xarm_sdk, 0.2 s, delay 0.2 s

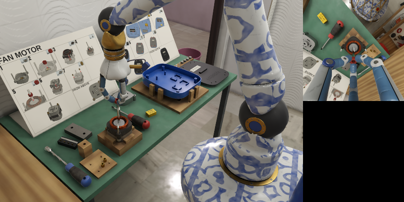R 485 -4 183, 0 0 -100, 1 100 0, 12, tips 0 -13 146, 11 7 146, -13 7 146. Base. Camera 81 585 682, 35 -73 -58, -90 -44 1
arm.set_servo_cartesian([485.4, -4.3, 182.7, 179.8, 0.1, 179.5])
arm.set_gripper_position(70)
arm.move_thumb(0.0, -13.5, 146.0)
arm.move_index(11.1, 6.7, 146.1)
arm.move_middle(-13.3, 7.4, 146.0)
base.move(0.0, 0.0, 0.0)

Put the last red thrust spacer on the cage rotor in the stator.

arm.set_servo_cartesian([485.6, -4.1, 174.4, 179.8, 0.1, 179.5])
arm.set_gripper_position(0)
arm.move_thumb(0.0, -4.9, 141.8)
arm.move_index(-0.7, 1.7, 140.1)
arm.move_middle(-1.1, -0.3, 139.0)
base.move(-0.1, 0.0, 0.0)
